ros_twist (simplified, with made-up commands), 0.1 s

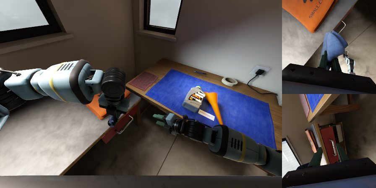R 466 -96 833, 55 64 -53, -34 -40 -85, 45. L 421 123 955, 5 19 -98, -19 -96 -20, 12. Base. Head 0 46. Camera 181 0 1343, 70 0 -72, 0 -100 0

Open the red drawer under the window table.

right_twist: {linear: {x: -0.027, y: 0.203, z: -0.118}, angular: {x: 0.01, y: 0.00, z: 0.08}}
right_gripper: {position: 0.045}
left_twist: {linear: {x: 0.000, y: 0.000, z: 0.000}, angular: {x: 0.00, y: 0.00, z: 0.00}}
left_gripper: {position: 0.007}
cmd_vel: {linear: {x: 0.000, y: 0.000}, angular: {z: 0.00}}
head: {pan: 0.00, tilt: 0.00}
